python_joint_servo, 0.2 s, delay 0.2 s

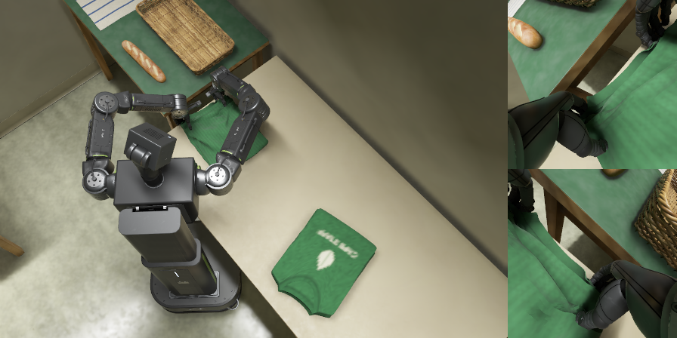R joints 93 30 -121 71 103 -53 1, 580 -189 26, -36 -26 -90, 72 53 -44, 48, tips 12 10 104, 18 70 105, 3 71 105, -11 69 102, -23 70 93. L joints 93 6 -117 88 84 -68 114, 471 -44 26, -38 -22 -90, -78 -45 44, 41, tips 13 -14 105, 17 -66 106, 3 -69 105, -11 -67 102, -23 -68 92. Torso joints 690. Base. Camera -622 -381 2030, 40 3 -92, -3 -100 -4
right.servo_j([1.630, 0.523, -2.103, 1.240, 1.796, -0.926, 0.022])
right.gripper.move(0.048)
right.move_thumb(0.012, 0.010, 0.104)
right.move_index(0.018, 0.070, 0.105)
right.move_middle(0.003, 0.071, 0.105)
right.move_ring(-0.011, 0.069, 0.102)
right.move_little(-0.023, 0.070, 0.093)
left.servo_j([1.632, 0.105, -2.040, 1.533, 1.461, -1.180, 1.996])
left.gripper.move(0.041)
left.move_thumb(0.013, -0.014, 0.105)
left.move_index(0.017, -0.066, 0.106)
left.move_middle(0.003, -0.069, 0.105)
left.move_ring(-0.011, -0.067, 0.102)
left.move_little(-0.023, -0.068, 0.092)
torso.move(0.690)
base.move(0.000, 0.000, 0.000)

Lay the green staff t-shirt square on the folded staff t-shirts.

right.servo_j([1.626, 0.524, -2.108, 1.236, 1.799, -0.948, 0.016])
right.gripper.move(0.037)
right.move_thumb(0.013, 0.016, 0.104)
right.move_index(0.018, 0.064, 0.105)
right.move_middle(0.003, 0.065, 0.105)
right.move_ring(-0.011, 0.063, 0.102)
right.move_little(-0.023, 0.064, 0.092)
left.servo_j([1.622, 0.104, -2.032, 1.535, 1.470, -1.180, 2.004])
left.gripper.move(0.010)
left.move_thumb(0.014, -0.032, 0.102)
left.move_index(0.017, -0.052, 0.104)
left.move_middle(0.003, -0.059, 0.104)
left.move_ring(-0.011, -0.056, 0.102)
left.move_little(-0.023, -0.058, 0.092)
